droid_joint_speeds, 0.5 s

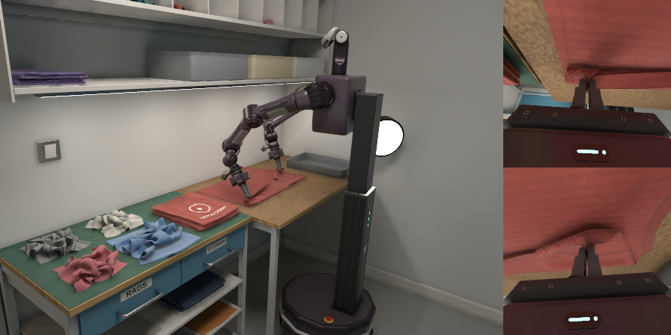R joints 76 26 -117 59 -71 17 126, 463 -244 867, -35 0 -94, -3 -100 1, 3. L joints 71 16 -125 48 -78 31 119, 399 233 845, -58 2 -82, -3 -100 0, 5. Torso joints 874. Base. Camera -549 1777 1517, 50 -82 -28, -85 -52 3

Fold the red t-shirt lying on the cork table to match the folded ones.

[-0.13, -0.24, -0.08, -0.47, 0.04, 0.16, -0.17, 0.99, -0.08, -0.16, -0.11, -0.29, 0.00, 0.14, -0.12, 0.94, 0.000, 0.000, 0.000, 0.000]
